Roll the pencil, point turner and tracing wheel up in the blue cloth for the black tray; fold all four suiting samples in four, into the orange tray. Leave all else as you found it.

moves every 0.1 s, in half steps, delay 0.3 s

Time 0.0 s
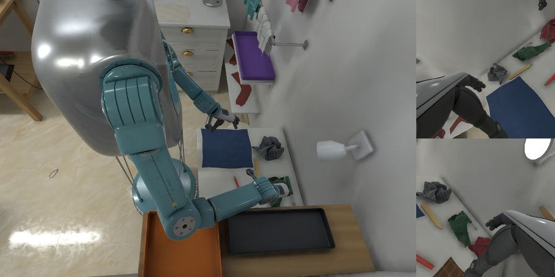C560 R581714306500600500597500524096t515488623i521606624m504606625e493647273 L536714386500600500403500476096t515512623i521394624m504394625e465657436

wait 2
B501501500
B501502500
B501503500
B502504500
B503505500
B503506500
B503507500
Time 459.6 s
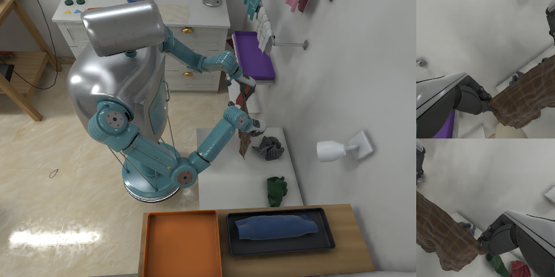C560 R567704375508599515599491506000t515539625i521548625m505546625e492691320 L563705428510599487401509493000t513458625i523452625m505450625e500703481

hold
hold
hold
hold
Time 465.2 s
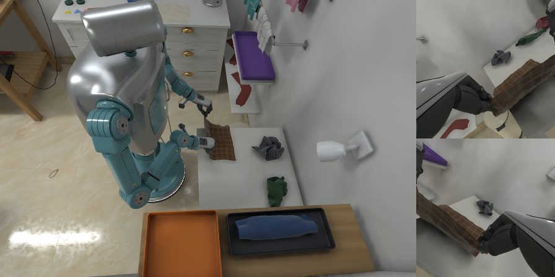C560 R519744374516598515598483506000t515539625i521548625m505546625e446713305 L516744428518598488402517493000t513458625i523452625m505450625e449712497

R529504502499500513500 L527506501499500513500
R536506502498500516500 L534506503498500516500
R536506502498500516500 L534506503498500516500
R534510503499500518500 L532510503499500518500
R534512503500500520500 L532512503500500520500
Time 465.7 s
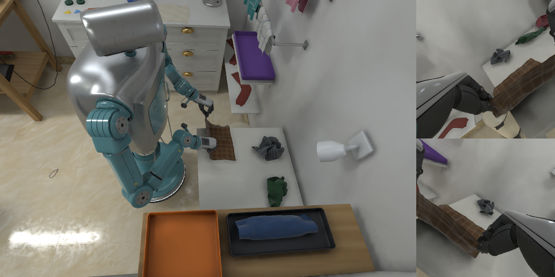C560 R523745375510598515599489506000t515539625i521548625m505546625e452713307 L519745428512598487401511493000t513458625i523452625m505450625e454713496

R533514501498500521500 L532514503498500521500
R533512501498500521500 L529514502498500521500
R533512501498500521500 L529512502498500521500e543498490
R531514502500500520500 L531512502498500521500
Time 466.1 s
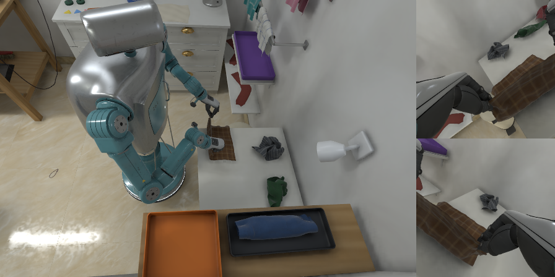C560 R530747375497599514600503506000t515539625i521548625m505546625e461711312 L525747429498599486400497493000t513458625i523452625m505450625e462713493

R531516502499500518500 L530516504499500518500
R531516502498500516500 L528518503498500516500
R529518502500500515500 L528518503500500515500
R529520500500500515500 L529518502500500515500
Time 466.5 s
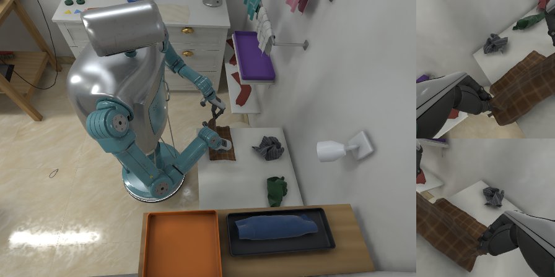C560 R536750375482597513598518506000t515539625i521548625m505546625e470709317 L531750429483597485402482493000t513457625i523451625m505450625e471713491

R530520500498500516500 L529520500498500516500
R531518502498500514500 L529520500498500516500
R534520503499500513500 L530522504500500515500
R536524502499500513500 L532524503499500513500
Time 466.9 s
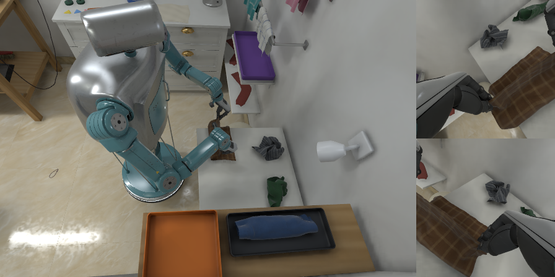C560 R542754376470595512595529506000t515539625i521548625m505546625e477706322 L537754429472595485405471494000t513457625i524451625m505450625e477713487

R538526501499500513500 L534526503499498513500
R536526502499500513500 L534524503499498513500
R529522502500500509500 L528520503500500509500
R522518501498500505500 L521518504500500504500
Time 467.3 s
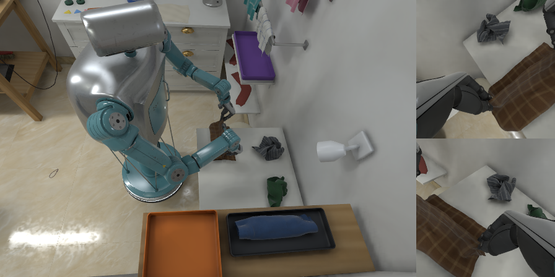C560 R548758376460591511592540506000t515539625i521548625m505546625e485701330 L543759430462591484408460494000t513457625i524451625m505450626e484712483

R518516501500500504500 L518516501500500504500
R517514499500500504500e522474521 L517514499500500504500
R513508499e516480511 L512508501
hold
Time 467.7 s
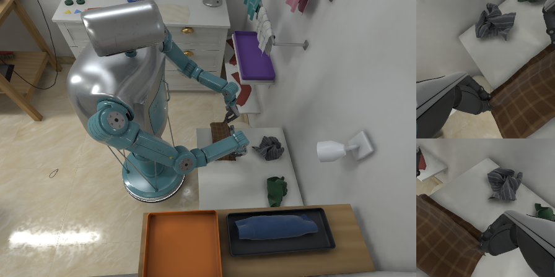C560 R554763377454588511589546506000t515539625i521548625m505546625e491696338 L548763430456588483411454494000t513457625i524451625m505450626e489711479

R500500500
hold
hold
Rt502518493i498489495m500496497 L500500500t503483493i496511495m500505497
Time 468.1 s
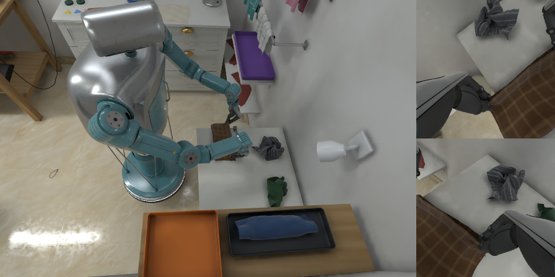C560 R556764377452587511588547506000t515539625i521548625m505546625e494693339 L550764430454587483412453494000t513457625i524451625m505450626e490710478

R499498498t501507497i499500499m499506499 Lt502495497i497501499m499496499
Rt501491499i500515501m499517501e503496492 L500498500t502512500i500486501m499486500
R499498498t501483500i501521501m499520501 Lt503521500i500480501m500485500
Rt501481500i501522500m500516500 L500496500t504523501i499478500m500482500
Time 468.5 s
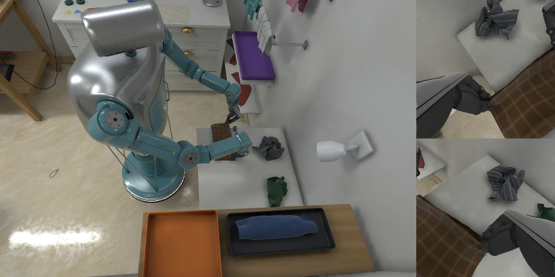C560 R556764377453587511588547506000t514540625i520550625m505548625e494693339 L550764430454587483412453494000t512456624i521450626m504448625e490711478

R501496502t500488500i500512499m500511499 Lt501514500i499488499m500490500
Rt500496500i500504499 L502498499t500505500
R503496501m500503500 L503498501
R503498501i500499500
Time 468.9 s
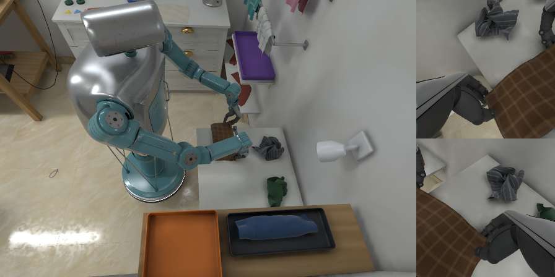C560 R556764376452587511588547506032t515523624i521572626m504568625e494693338 L550764430455587483412453494034t516478624i521428626m504429625e490710478

R503498501 L502496499t500499500
R503498501 L502496499
R504496500e507490495 L504496500
R507494501501500497500e508488492 L507496501499500498500
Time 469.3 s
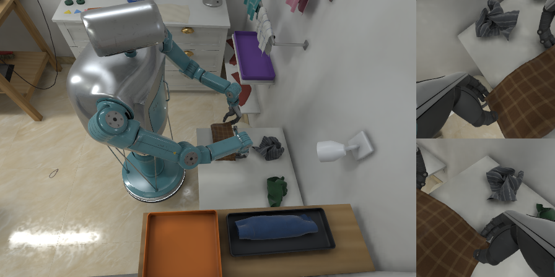C560 R556763377452587511588547506034t515522624i521571625m504571625e494692338 L550763430454587483412453494035t515478624i521428625m504428625e490710478

R509492500500500496500e506490493 L511494500500500496500
R512492501500500496500e505494496 L512492501
R511490500499500494500e501498493 L512490501500500496500
R504482498501500487500 L504480505501500487500
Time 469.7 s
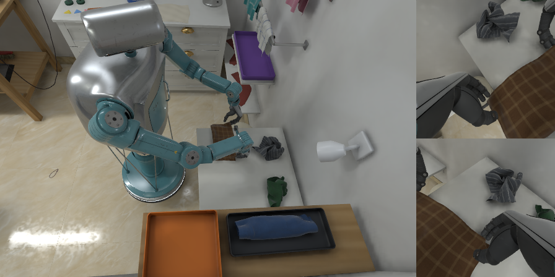C560 R558762377454588511589546506034t515522624i521571625m504571625e495691337 L552762430456588483411454494034t516478624i521428625m504428625e491710478

R496470500502500479500 L495468509501500478500
R488464499502500475500 L490464511501500473500
R491464500502500475500 L490466511502500475500
R496478500 L493480505502500486500
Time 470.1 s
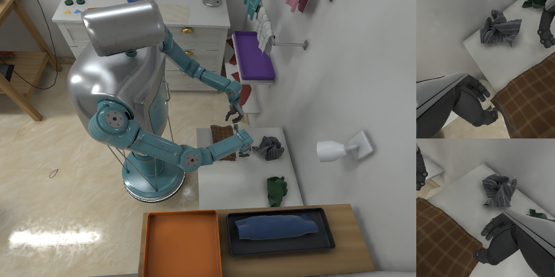C560 R559758377462592511593537506034t515522624i521571625m504571625e493693331 L553758431464592484407463493034t516478624i521428625m504428625e489710481

R498494501500500496500 L499492503500500496500
L500500500
hold
hold
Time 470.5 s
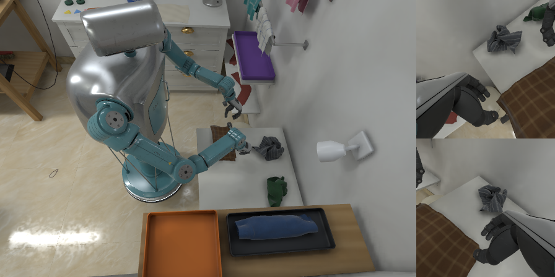C560 R558753377473596512596526506034t515522624i521571625m504571625e490695324 L552753433475596485404474493034t516478624i521428625m504428625e485710485

hold
R487506499499500487500 L488506483503500488500
R470512500498500477500 L477512468505500476500
R459514501498500470500 L471514458505500472500
R461514502500500470500 L471514458504500470500
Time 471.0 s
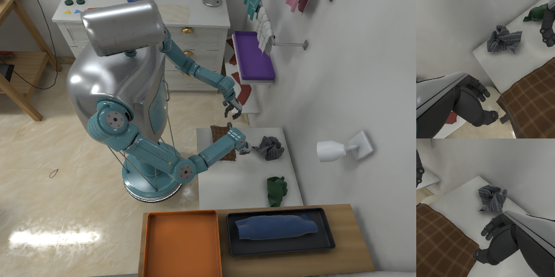C560 R558753377474596512597525506034t515522624i521571625m504571625e488696323 L552754433476596485404475493034t515478624i521428625m504428625e483711485

R463516501500500470500 L471516460506500469500
R463516501498500470500 L471516460507500471500
R461516502498500470500 L471516460505500472500e464516483
R466518502499500472500 L474516461505502472500
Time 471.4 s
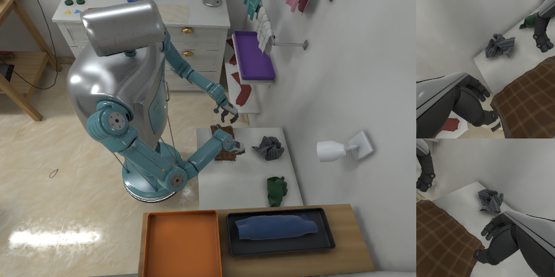C560 R551757377495599511600504506034t515522624i521571625m504571625e477704316 L547757424497599488400496493034t515478624i521428625m504428625e474716482

R478522501499500483500 L483520477
R491526500 L494526492501500493500
R500528500e499502503 L500530500
R500528500 L500528500
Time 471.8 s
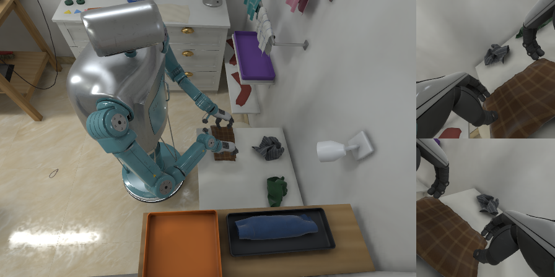C560 R545760377516598510598484506034t515522624i521571625m504571625e467710313 L542760416517598492402516494034t515478624i521428625m504428625e467719479

R500518500 L500518500
R500512500 L501510502
R502506499 L501506502
R500506500 L500506500
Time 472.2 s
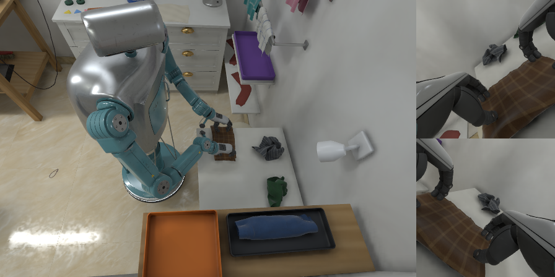C560 R544766377517598510598483506034t515522624i521571625m504571625e466711314 L542766416518598493402517493034t515478624i521428625m504428625e466719478

R497506499 L496506500
R497506499 L494506501
R497506499 L492506501t500501500
R495506498 L491504500
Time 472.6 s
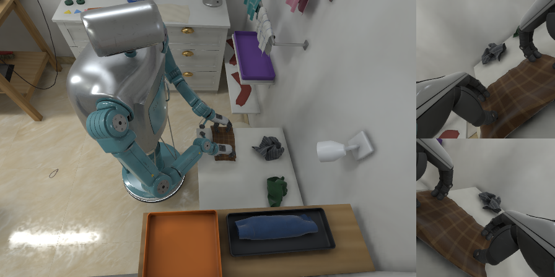C560 R544766377517598510598483506034t515523624i521571625m504571625e466711315 L542766416518598493402518493034t515477624i521428625m504428625e466719478

R495504498t500498500 L491504500t499504501
R495504498 L491504500
R495504498t500496501 L489504500t499505501
R493504499 L489504500t499506501
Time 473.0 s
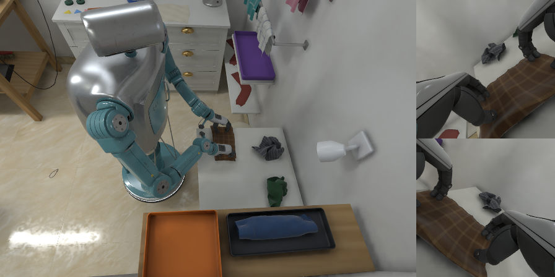C560 R544767377517598510598483506032t515525624i521571625m504571625e466711314 L541767416518598493402518493031t516475624i521428625m504428625e465719478

R496498500t499496501 L492498501
R497494499t499495501 L496494500t499507501
R500488500 L500490500
R500486500t500499500 L500486500t500501500
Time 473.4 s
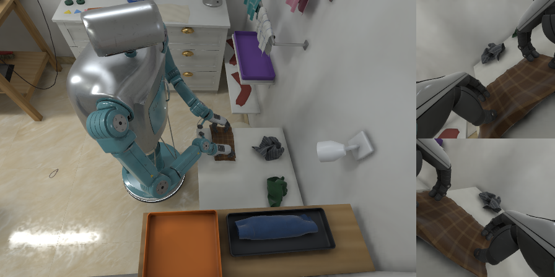C560 R543767377517598510598483506032t515524624i521571625m504571625e465711314 L539767416518598493402518493032t515476624i521428625m504428625e464719478

R500480500t500502499 L503480501t501498499
R502476499 L503476501t501497499
R504472500 L502472499
R503474501 L502474499t500499500
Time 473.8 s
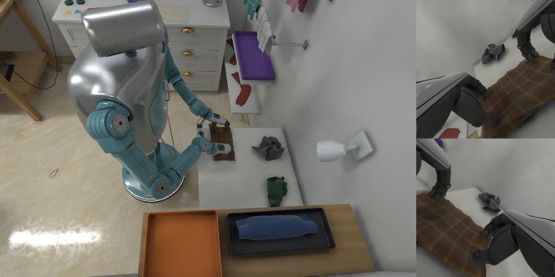C560 R542764377516598510598483506036t515520625i521571625m504571625e465711313 L538764416518598493402517493038t514481625i521428625m504428625e464719479

R502484499 L502484499
R500494500
L500500500
hold
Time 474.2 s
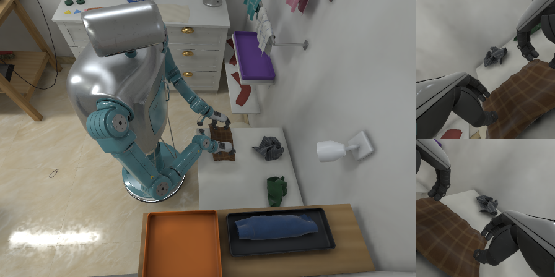C560 R543759377517598510598483506034t515522624i521571625m504571625e466710312 L539759416518598493402517493035t515478624i521428625m504428625e464719479

L500498500501502502500t500503500i500497500m500497500
L502496504502514504500t500509500i500491500m500491500e517488523
L504494509504526505500t500514500i500486500m500486500
L503494512506532504500t500517500i500483500m500483500
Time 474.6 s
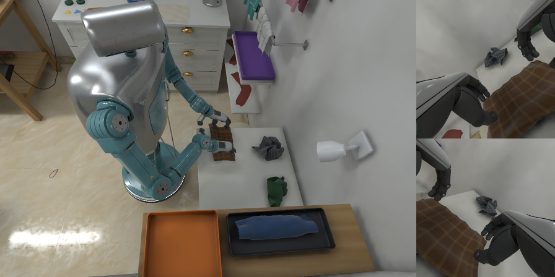C560 R543758377517598510598483506034t515522624i521571625m504571625e466710312 L539759416517598493402517494036t515478624i521428625m504428625e465719479

L503494512504534505500t500515500i500486500m500485500
L503494512505534507500i500491500
L505492511505534507500
L504492509507534506500
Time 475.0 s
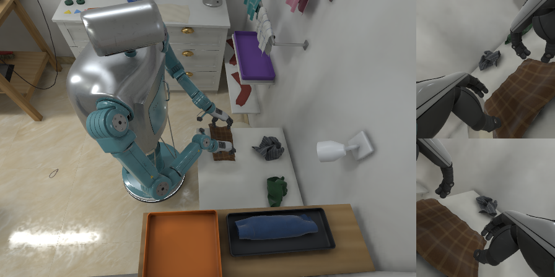C560 R543758377517598510598483506034t515522624i521571625m504571625e466709312 L539757418513599493402514515071t515496624i521410625m504410625e470715488

L502492510506534504500
L502494510504532505500
L505494511505532507500
L505494511505534507500
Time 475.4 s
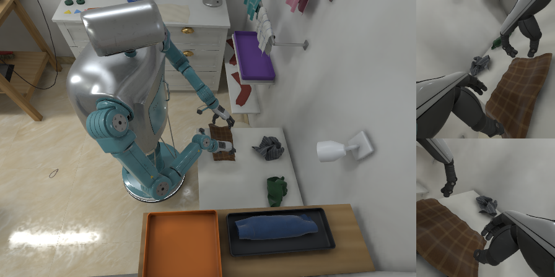C560 R543758377517598510598483506034t515522624i521571625m504571625e466709312 L540756420508600495409509540080t515501624i521406625m504406625e477709496

L503494512505534507500
L502492510505532507500
L502494510504532505500
L500500509501534502500
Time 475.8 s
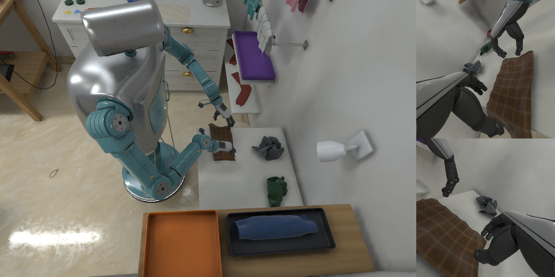C560 R543758377517598510598483506034t515522624i521571625m504571625e466709312 L540755423503600498421503561080t515501624i521406625m504406625e483702501

L498504510495532498500
L498506510492532497500
L496506511492532497500
L498506510489532496500
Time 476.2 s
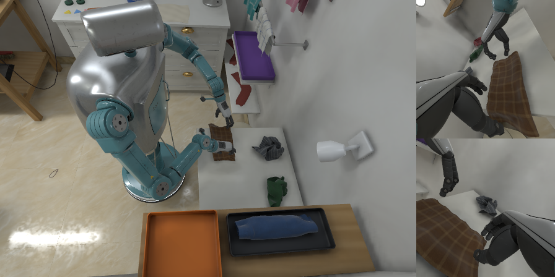C560 R543758377517598510598483506034t515522624i521571625m504571625e466709312 L540754424501600498438502578080t515501624i521406625m504406625e488695506

L496506511489532496500
L499506512492530497500
L498506510492530497500
L498506510492532497500
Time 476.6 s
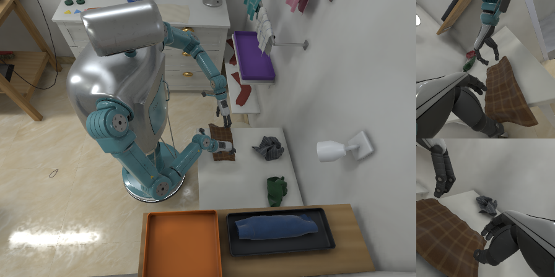C560 R543758377517598510598483506034t515522624i521571625m504571625e466709312 L540755426503600491458510590080t515501624i521406625m504406625e490690509

L496506511492532497500
L496506511490532498500
L497506508488530497500
L498510505481520495500
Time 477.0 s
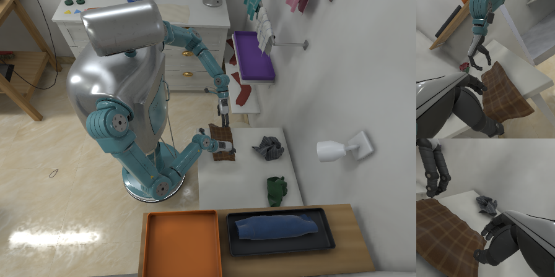C560 R543758377517598510598483506034t515522624i521571625m504571625e466709312 L539757429502599484482516597080t515501624i521406625m504406625e492688510

L496514502472508497500
L496516502469502498500e474530492
L498516501468500497500
L498516501468500497500
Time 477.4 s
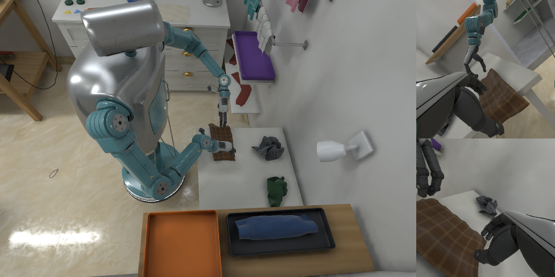C560 R543758377517598510598483506034t515522624i521571625m504571625e466709312 L539758429502596471493529595080t515501624i521406625m504405625e489692508

L498518501468500497500
L498518501468500497500
L498518501469500498500
L498518501469500498500
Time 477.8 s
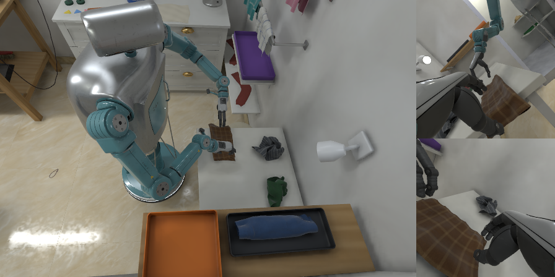C560 R543758377517598510598483506034t515522624i521571625m504571625e466710312 L538761429503586449494551586080t515501624i521406625m504405625e484700504

L497520499471500498500
L498526496481500497500
L499534494
L501542493
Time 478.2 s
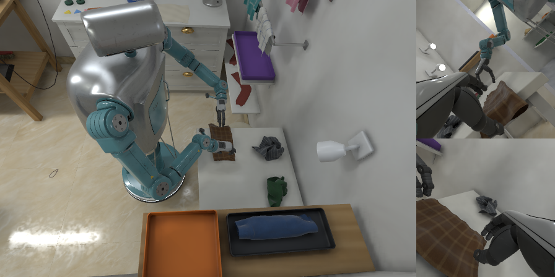C560 R543758377517598510598483506034t515522624i521571625m504571625e466710312 L538765428505572430495570572080t515501624i521406625m504405625e483707494

L501540493501500502500
L500526496
hold
R500500500
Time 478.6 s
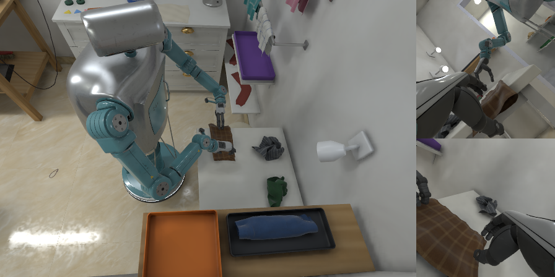C560 R543758377517598510598483506034t515522624i521571625m504571625e466710312 L538772427505569428495572569080t515501624i521406625m504405625e487710484

hold
L501500497
L501500487
L501500473
